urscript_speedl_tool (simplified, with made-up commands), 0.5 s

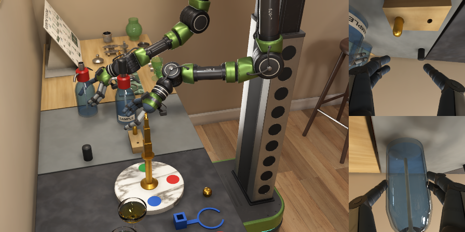R -373 875 1418, -64 59 -49, 61 0 -79, 76, tips 0 -46 145, 12 47 146, -12 46 146. L -173 831 1193, -78 63 -5, 9 4 -99, 70, tips 0 44 145, 12 -43 147, -12 -43 146. Base. Camera 951, 0 57 82, 100 0 0

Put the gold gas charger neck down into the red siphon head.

right: speedl(in_tool([0.000, 0.000, 0.000, 0.00, 0.00, 0.00]), a=5)
right: rq_move(132)
right: set_thumb([0.000, 0.000, 0.000])
right: set_index([0.000, 0.000, 0.000])
right: set_middle([0.000, 0.000, 0.000])
left: speedl(in_tool([0.097, -0.024, -0.025, 0.06, 0.14, 0.13]), a=5)
left: rq_move(112)
left: set_thumb([0.000, 0.000, 0.000])
left: set_index([0.000, 0.000, 0.000])
left: set_middle([0.000, 0.000, 0.000])
set_base([0.000, 0.000, 0.000])
